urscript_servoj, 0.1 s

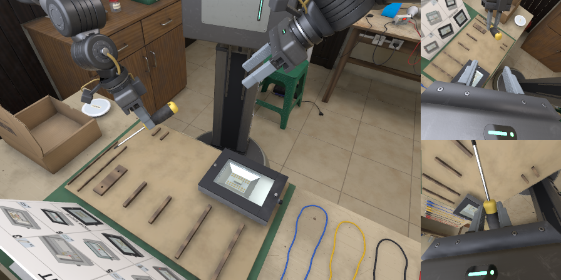R joints 98 34 -97 103 -64 18 33, 511 -133 185, -8 41 -91, -76 -61 -20, 27. L joints 114 47 -92 127 -48 16 -75, 452 106 346, 13 -66 -74, -98 -19 -1, 56. Torso joints 716. Base. Camera 938 155 651, -65 -18 -74, -29 96 3
servoj([1.7105, 0.5941, -1.7017, 1.8055, -1.1149, 0.3178, 0.5705]) # right
rq_move(193) # right
servoj([1.9855, 0.8186, -1.6096, 2.2207, -0.8430, 0.2750, -1.3059]) # left
rq_move(126) # left
set_torso([0.716])
set_base([0.000, 0.000, 0.0000])

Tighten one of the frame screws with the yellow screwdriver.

servoj([1.6888, 0.5917, -1.6378, 1.8657, -1.0366, 0.2995, 0.8052]) # right
rq_move(255) # right
servoj([1.9872, 0.8187, -1.6091, 2.2199, -0.8436, 0.2771, -1.3051]) # left
set_torso([0.715])
